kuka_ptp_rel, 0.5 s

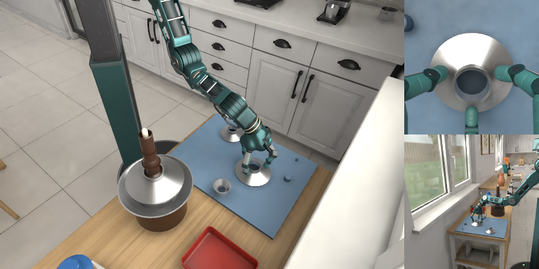R joints 68 29 61 34 -59 118, 324 -478 51, 3 -14 -99, -95 31 -7, 65, tips 0 -41 153, 35 20 153, -35 20 153. Torso joints 716. Base. Camera 29 -981 750, 16 69 -71, 98 -22 0

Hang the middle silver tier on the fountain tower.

PTP_REL {A1 0.00, A2 0.03, A3 -0.07, A4 0.01, A5 0.02, A6 -0.02}
GRIP(32.6)
SET_thumb({thumb_x 0.0, thumb_y 13.9, thumb_z -1.9})
SET_index({index_x -15.0, index_y -8.9, index_z -2.8})
SET_middle({middle_x 14.7, middle_y -8.7, middle_z -3.2})
